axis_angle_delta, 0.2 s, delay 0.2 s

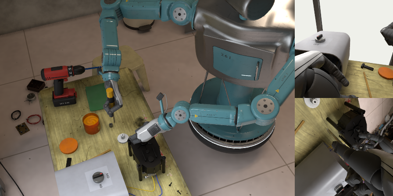R 642 -380 253, 92 -23 -33, 0 83 -56, 0, tips 77 84 83, 23 38 64, 4 34 62. L 613 -261 169, -14 -64 -75, -97 23 -1, 12, tips 15 -26 124, 16 -63 125, 6 -43 74. Camera 1331 165 1314, -59 -30 -75, -42 90 -3

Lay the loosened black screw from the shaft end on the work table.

right position: 0.0 0.0 0.0; rotation: 0.41 0.81 0.43 0.1; thumb: -1.3 1.1 -0.3; index: 0.0 0.4 -0.7; middle: 0.1 0.3 -0.6
left position: -0.3 -1.5 -1.5; rotation: -0.57 0.49 0.65 1.6; gripper: 1.0; thumb: 0.0 -0.1 0.0; index: 0.0 0.0 0.0; middle: 0.0 0.0 -0.1
